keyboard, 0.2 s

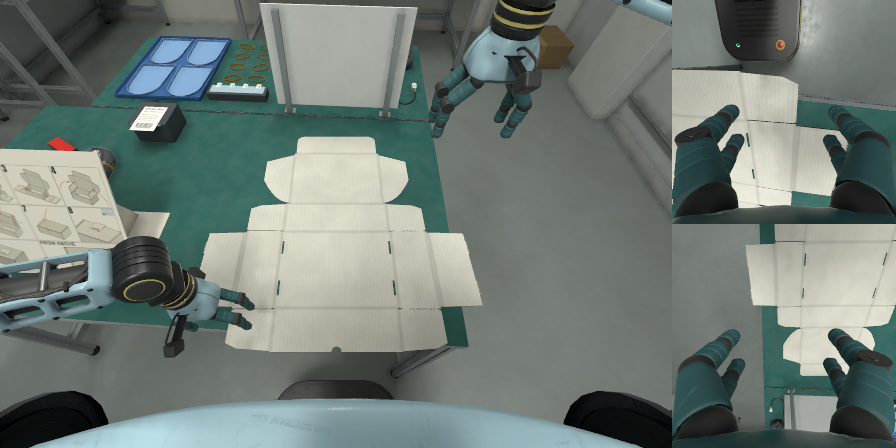R 213 298 386, 0 100 0, -100 0 0, 92, tips 19 -54 131, 19 54 132, -19 54 132, -19 -54 132. L -225 574 157, 14 99 -1, -99 14 0, 93, tips 19 54 131, 19 -55 131, -19 -55 131, -19 55 131. Base. Head 0 57. Camera 659, 0 84 54, 100 0 0

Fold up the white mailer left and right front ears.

R> f42 s30 j1 x20 thumb 0 9 -3 index 0 -8 -1 middle 0 -8 -1 ring 0 8 -1 L> f21 s1 x20 thumb 0 -9 -3 index 0 8 -1 middle 0 8 -1 ring 0 -8 -1
